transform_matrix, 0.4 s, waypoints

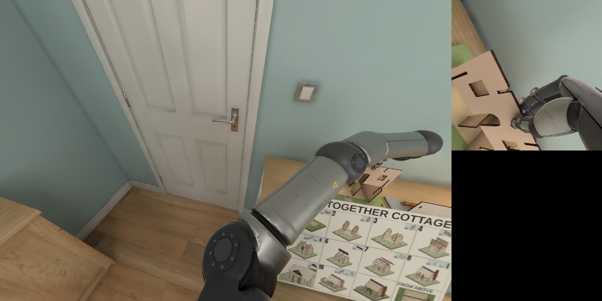R -367 -627 209, -24 0 -97, 9 -100 -3, 0, tips 12 33 105, 20 46 105, 4 44 106, -9 36 47. Base. Head -75 40. Camera 70 -85 631, 21 -74 -64, -96 -27 0
matrix: 0.967 0.087 -0.240 -0.367 0.090 -0.996 0.004 -0.627 -0.238 -0.025 -0.971 0.209; gripper: 0.000; thumb: 0.012 0.033 0.105; index: 0.020 0.046 0.105; middle: 0.004 0.044 0.106; ring: -0.009 0.036 0.047
base: 0.000 0.000 0.000
head: -1.301 0.698

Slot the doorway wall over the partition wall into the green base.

matrix: 0.967 0.082 -0.242 -0.366 0.086 -0.996 0.006 -0.625 -0.241 -0.027 -0.970 0.203; thumb: 0.012 0.047 0.100; index: 0.018 0.040 0.103; middle: 0.004 0.035 0.101; ring: -0.009 0.035 0.048
head: -1.299 0.699
